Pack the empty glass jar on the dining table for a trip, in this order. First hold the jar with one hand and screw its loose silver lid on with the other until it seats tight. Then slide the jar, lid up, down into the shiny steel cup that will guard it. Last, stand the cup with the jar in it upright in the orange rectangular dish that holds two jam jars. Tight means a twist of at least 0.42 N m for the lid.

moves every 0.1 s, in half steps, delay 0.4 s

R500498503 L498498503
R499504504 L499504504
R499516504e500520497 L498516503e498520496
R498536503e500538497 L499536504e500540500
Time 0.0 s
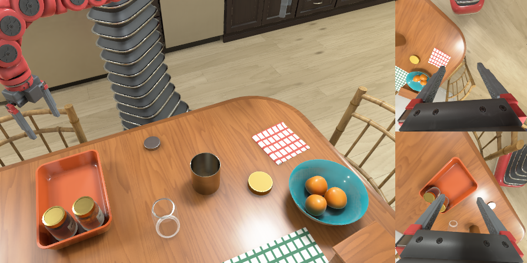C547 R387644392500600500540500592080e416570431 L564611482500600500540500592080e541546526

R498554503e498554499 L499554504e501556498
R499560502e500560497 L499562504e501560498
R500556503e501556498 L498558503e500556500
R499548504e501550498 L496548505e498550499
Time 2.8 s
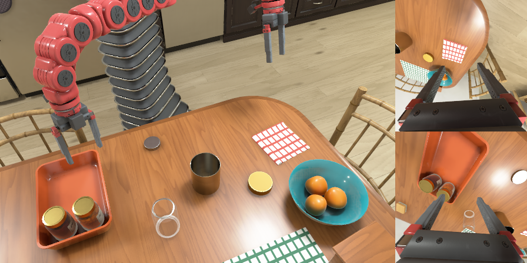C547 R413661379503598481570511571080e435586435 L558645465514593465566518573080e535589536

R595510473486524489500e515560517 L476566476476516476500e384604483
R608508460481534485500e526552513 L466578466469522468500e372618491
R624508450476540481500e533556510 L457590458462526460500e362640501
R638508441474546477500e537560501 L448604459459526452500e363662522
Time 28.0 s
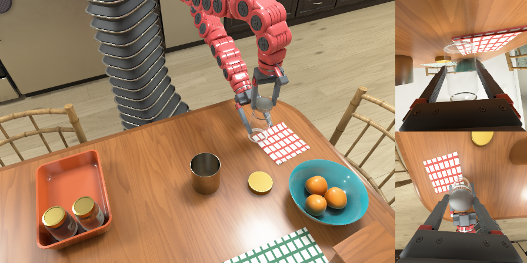C547 R546669432500600500402500482059e517599473 L547694429533548419592500538071e506651530

hold
hold
hold
R499496502
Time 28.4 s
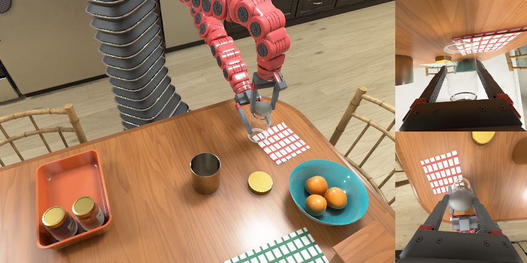C547 R545673432500600500402500482059e517601473 L547694429533548419592500538071e506651530

R499494502
R500494503
R502496501
R502498504
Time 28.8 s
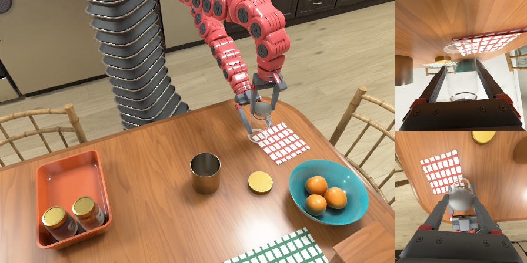C547 R546674432500600500402500482059e517601473 L547694429533547418593500538071e506651530

R501498506
R498498506
hold
R495496503
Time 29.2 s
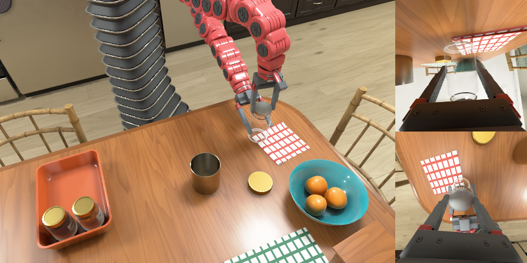C547 R546673432500600500402500482059e517601473 L547694429533548419592500538071e506651530

R493496502
R493496499
R496498499
R500498497
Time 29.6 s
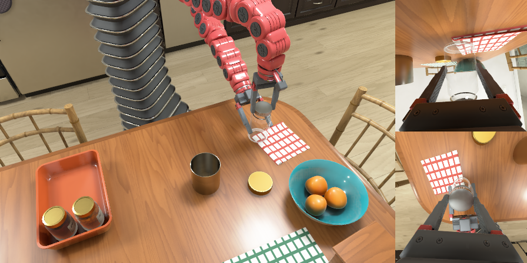C547 R546673433500600500402500482059e517601474 L547694429533548419592500538071e506651530

hold
R503496500
R503496502
R502498504
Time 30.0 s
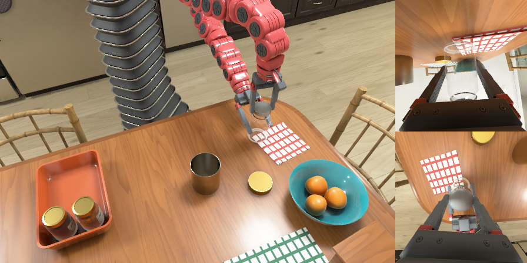C547 R545673432500600500402500482059e517601474 L547694429533548419593500538071e506651530

R499502504
hold
hold
R498498503
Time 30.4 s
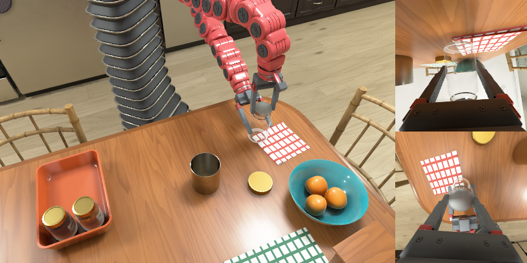C547 R546673432500600500402500482059e517601473 L547694429533548419593500538071e506650530

hold
hold
hold
R498500503
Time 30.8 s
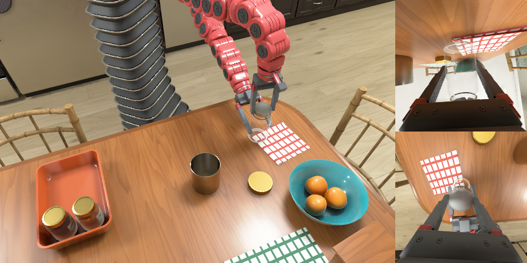C547 R546674432500600500402500482059e517601473 L547694429533548419592500538071e506651530

R498504503
R498506503
R499506504500504500500
R500502503500522500500
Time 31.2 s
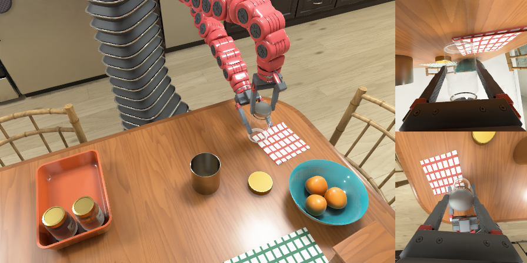C547 R546674432500600500402500482059e517601473 L547694429533548419592500538071e506651530

R500500503500546500500
R500498503500576500500
R499498502500600500500
R499498502498620499500
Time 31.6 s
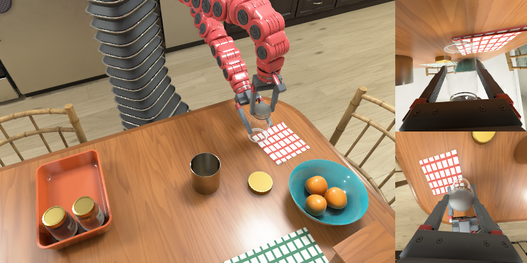C547 R545675432500600500401500483059e517602473 L547694429534548419592500538071e506651530

R499498502498636499500
R500498503498644499500
R499498502500648497500
R499498502500650497500
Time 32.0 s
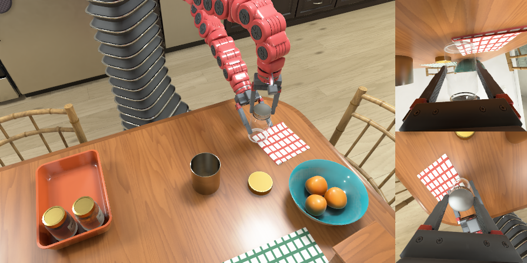C547 R545675432499600500402499520059e518600473 L547694429533548419593500538071e506651530

R498498503500650497500
R500498503498650499500
R499498502498650499500
R499498502498652499500
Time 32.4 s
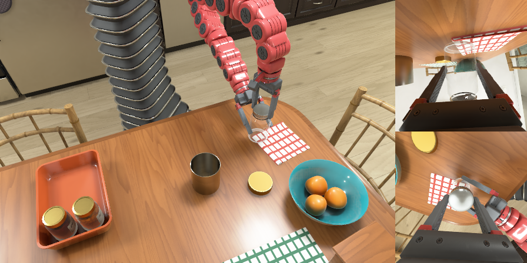C547 R545676432499600500441500581059e519597473 L547694429533548419593500538071e506651530

R499498502500652497500
R499498502500652497500
R498498503498650499500
R498498503498650499500
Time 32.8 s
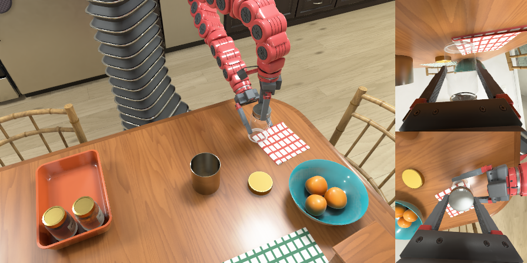C547 R545676432499600500514500599059e520595473 L547694429533547418593500538071e506651530

R499498504498650499500
R499498504498652499500
R499498504498652499500
R498498503498650499500
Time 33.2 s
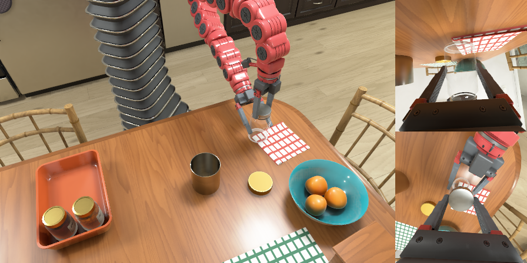C547 R545676432500600500580500560059e520594473 L547694429533547418593500538071e506651530

R499498502498650499500
R500498503498650499500
R500498503498648499500
R499498504498636499500
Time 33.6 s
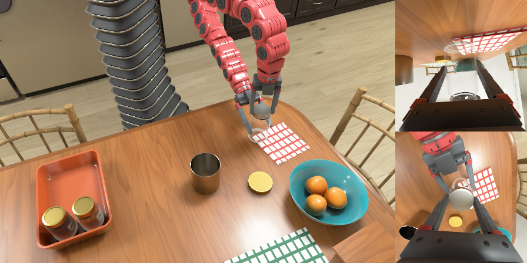C547 R545676432500600500597500477059e520594473 L547694429533547418593500538071e506651531

R499498504498620499500
R499498504498600499500
R500498503498584499500
R500498503500568500500
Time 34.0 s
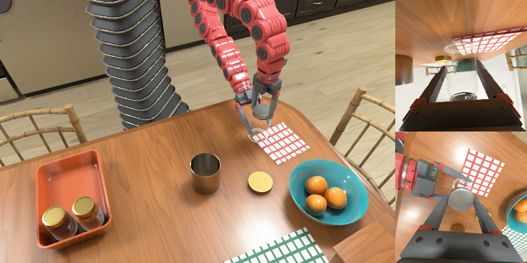C547 R545676432499600500562500421059e520594473 L547694429533547418593500538071e506651530

R499498504501554498500
R499498504501538498500
hold
R498498503500514500500
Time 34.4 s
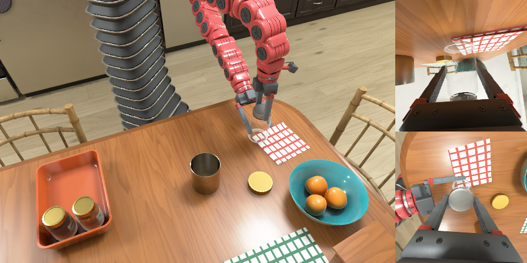C547 R545676432500600500516500401059e520594473 L547694429531547418593501536071e507650531

hold
hold
hold
L501494506500496500510
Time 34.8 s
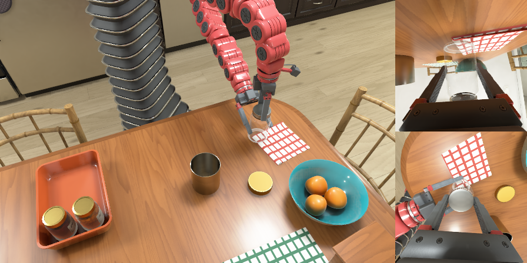C547 R545676432500600500498500400060e520594473 L547694428531547418593500536071e508650530

hold
hold
hold
L497496508
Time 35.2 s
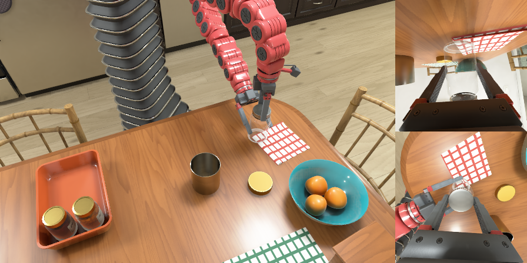C547 R545676432500600500497500400059e520594473 L547694428532548418593500536071e507650530

L490488523
L481476544
L471456569
R498492503 L462442590
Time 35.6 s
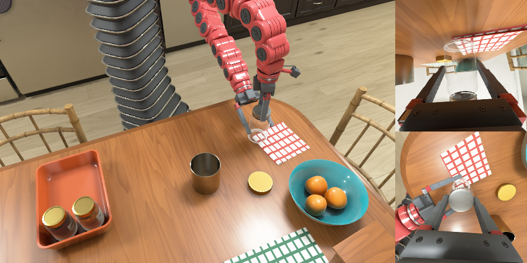C547 R545676432500600500495500400059e520594473 L547694429533548418593501537080e506650530

R489478494498488499500 L460430606
R478462483498476499500 L461430614
R462440468500456500500 L466442605e399488541
R449422455500442500500 L472458587e426494536
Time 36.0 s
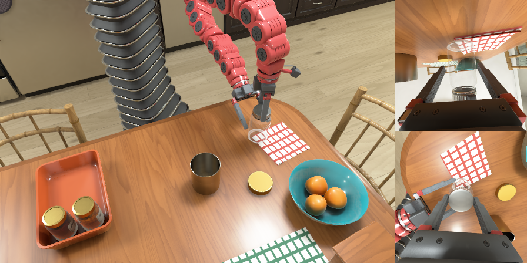C547 R545676432500600500495500400059e520594473 L543689436532548418593500537080e496652536

R440408443500432500500 L481472556e460504525
R436406439500426500500
R431408436500422500500e467450448 Le498504503
R428414433500422500500e465446444 L498492503e502504501
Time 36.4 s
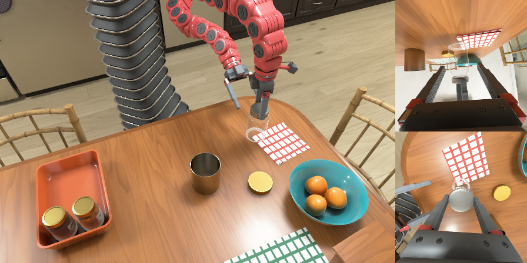C547 R542671430500600500508500400059e518593472 L538681450532548418593501537080e481650541

R422424428500420500500e461448439 Le503502500
R417436425499420502500e456460433 Le503502500
R411454420499420502500
R407468414500420500500
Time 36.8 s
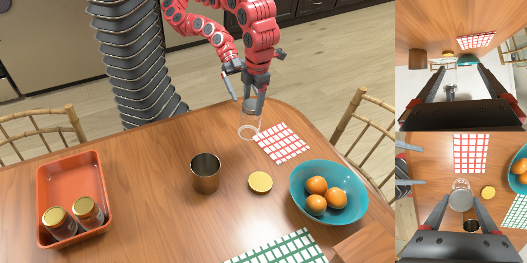C547 R532657419500600500550500413059e512585464 L536679455533548419593500538080e476650544

R404480409498422499500
R402486408498422499500
R401490409498422499500e427490415
R403494413500424500500e425490414 Le504502498
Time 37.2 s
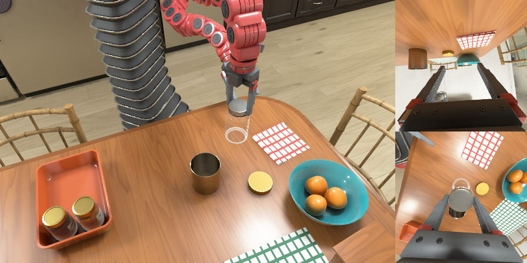C547 R521649408499600500577501436059e507581457 L536678455533548419593500538080e476650544

R416494426500434500500e431488426
R432494441500448500500
R456494463498466499500
R475494483
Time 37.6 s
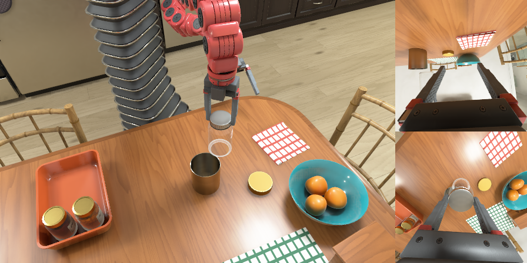C547 R506648394500600500596500472059e497578444 L536678455533548419593500538080e476650544

hold
hold
hold
hold
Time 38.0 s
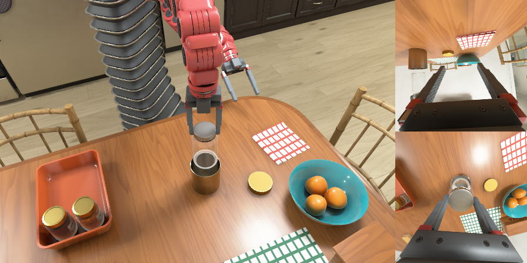C547 R496648385500600501600500499059e487576434 L536678455533548419593500538080e476651544

R498494503500498500500
hold
hold
hold
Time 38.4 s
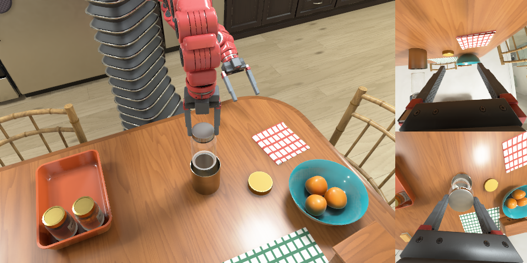C547 R496648384500600500600500501059e486576433 L536678455533548418593500538080e476651544

hold
hold
R502496504
hold
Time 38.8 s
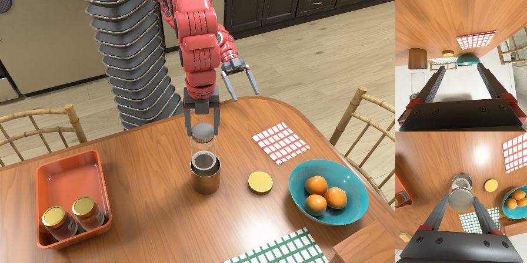C547 R495648384500600500600500502059e486575433 L536678455533548419593500538080e476651544

hold
R501494506
R499494504
hold
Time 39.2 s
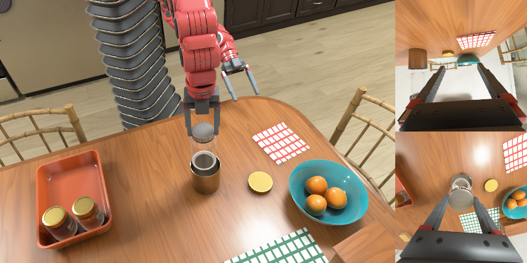C547 R496648384500600500600500502059e486575433 L536678455533548419593500538080e476651544

hold
R499514507
R501536511
R503564512
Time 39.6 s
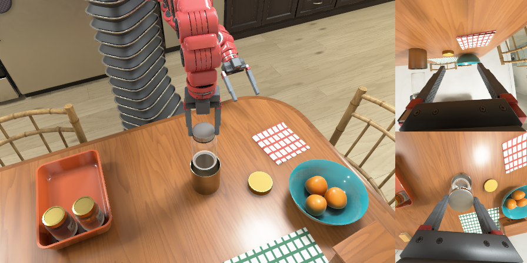C547 R496648385500600500600500502059e486575433 L536678455533548419593500538080e476651544

R500580510499502502500
R499592507e504572498 Le502500501
R498596503
R498596503
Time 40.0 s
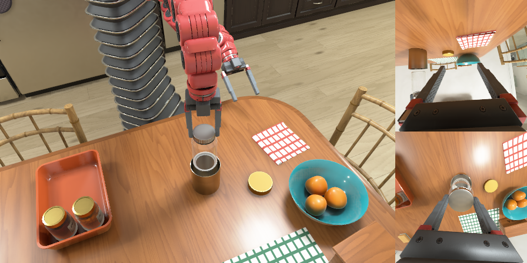C547 R496652385500600500600500502059e487578434 L536678455533548419593500538080e476651544

R499592504
R501578506
R508558503
R511536506
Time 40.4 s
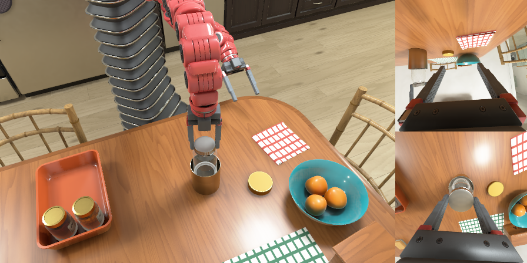C547 R496665385499600500600501501059e487586434 L536678455533548418593500538080e476651545

R512522504
R511510506
hold
hold
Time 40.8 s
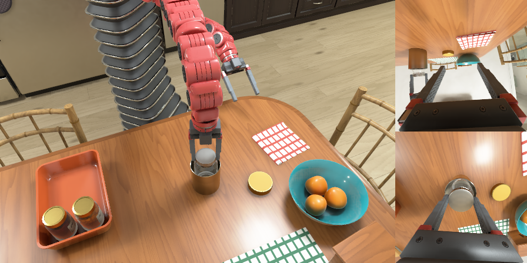C547 R497677385499600500600501501059e487594433 L536678455533548419593500538080e476651545

hold
hold
R499502502501500498516
hold
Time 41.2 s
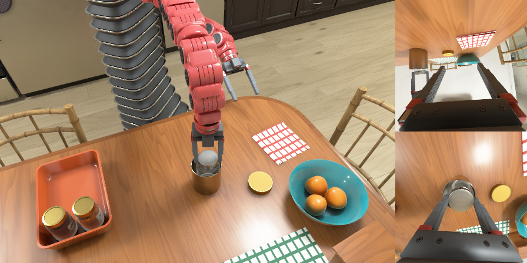C547 R498679386499600500600501501060e487597433 L536678455533548418593500538080e476651545

hold
R499500504
R499492504
R499476504
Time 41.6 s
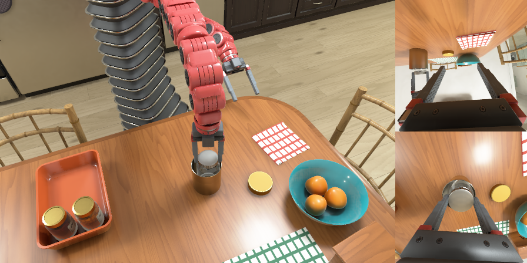C547 R498679386500600500600500501059e487597432 L536678455533548418593500538080e476651545

R498462503
R485454503
R470456502
R450468502499500502500
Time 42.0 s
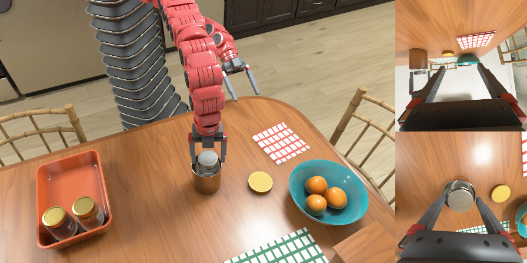C547 R499679386500600500600500501076e487596432 L536678455533548418593500538080e476651545

R440480501499500502460
R436490501499500502460
R442496500500500500460
R460498502500500500460
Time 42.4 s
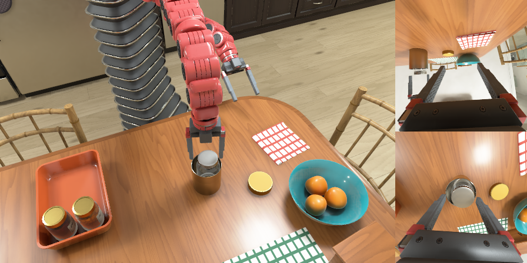C547 R497674385500600500600500501076e487593433 L536678455533548418593500538080e476651545

R478498503500500500460
hold
hold
R498496503
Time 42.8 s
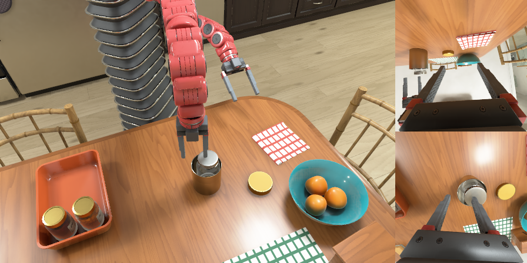C547 R488673385500600500600500501046e483591434 L536678455533548418593500538080e476651545

hold
hold
hold
hold
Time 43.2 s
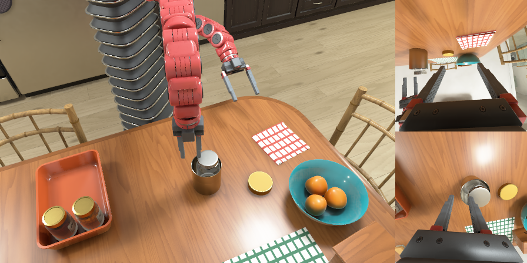C547 R486673385500600500600500501029e481591434 L536678455533548418593500538080e476651545

hold
hold
hold
hold
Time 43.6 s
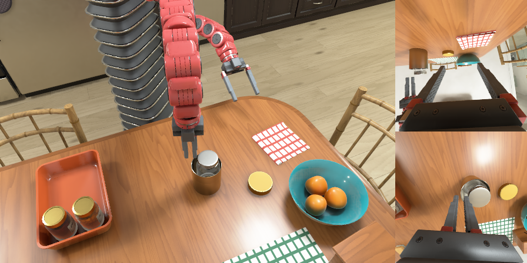C547 R486673385500600500600500501013e481591434 L536678455533548419593500538080e476651545

R496496502
hold
hold
R499498502
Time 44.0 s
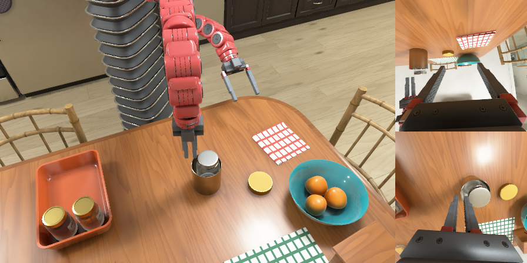C547 R486673385500600500600500501013e481591434 L536678455533548418593500538080e476651545

hold
hold
R500514503
R502530501
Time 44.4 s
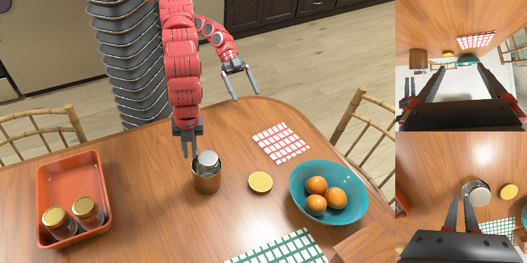C547 R485673385500600500600500501013e481591433 L536678455533548418593500538080e476651545

R502546501501498498500
R502548501
R502544501
R499536502498500499500
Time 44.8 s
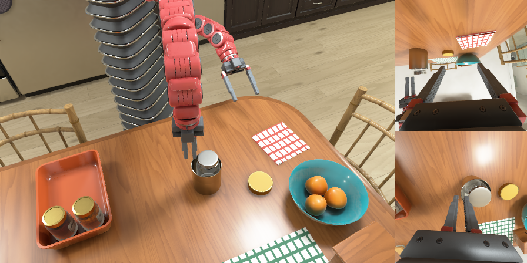C547 R486675385500600500600500501013e481592433 L536678455533548418593500538080e476651545

R500526503
R498520503
R498512503
R498512503
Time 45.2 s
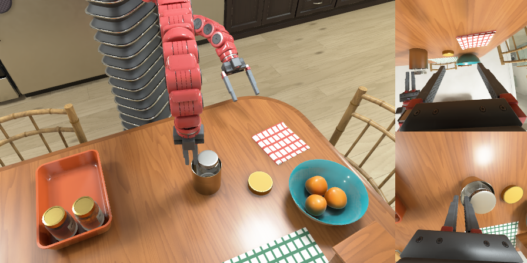C547 R486682385500600501600500502013e480597431 L536678455533548419593500538080e476651545

R496510502
R496512502
R496514502
R496512502
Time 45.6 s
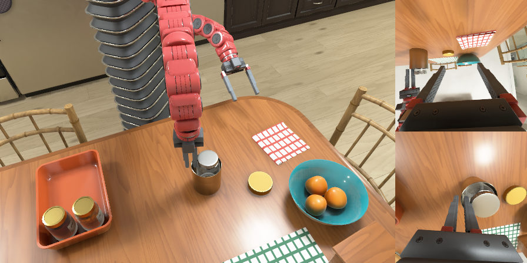C547 R486684385500600500600500502012e480598431 L536678455533548418593500538080e476651545

R498510503
R500510503500500500487
R503508502
R504502501
